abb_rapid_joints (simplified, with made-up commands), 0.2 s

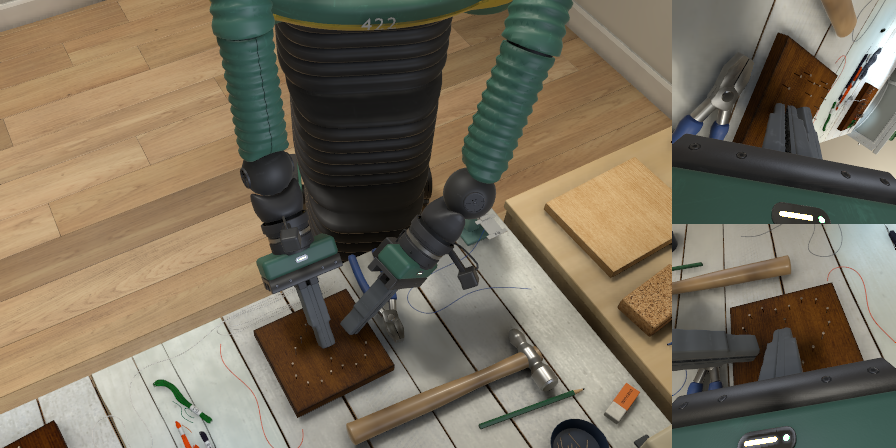R joints 2 63 4 101 153 28 5, 640 -121 785, 65 25 -72, 37 -93 1, 0. L joints 1 73 21 80 83 20 -40, 622 -77 788, 35 -64 -68, 46 -52 72, 2. Torso joints 648. Camera 1181 -147 1780, -60 5 -80, 8 100 0
T_ROB_R: MoveAbsJ [2.2,63.0,4.2,101.0,153.3,27.9,4.6], v10, fine, tool0;
T_ROB_R: g_MoveTo 0.0;
T_ROB_L: MoveAbsJ [1.3,72.9,20.8,80.4,82.9,20.1,-40.1], v10, fine, tool0;
T_ROB_L: g_MoveTo 2.5;
Set_torso [647.8];

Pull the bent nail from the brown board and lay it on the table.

T_ROB_R: MoveAbsJ [2.7,64.5,4.7,99.1,152.3,25.9,5.3], v50, fine, tool0;
T_ROB_R: g_MoveTo 0.1;
T_ROB_L: MoveAbsJ [-0.7,75.5,19.1,76.5,81.9,20.9,-31.3], v80, fine, tool0;
T_ROB_L: g_MoveTo 0.0;
Set_torso [646.5];
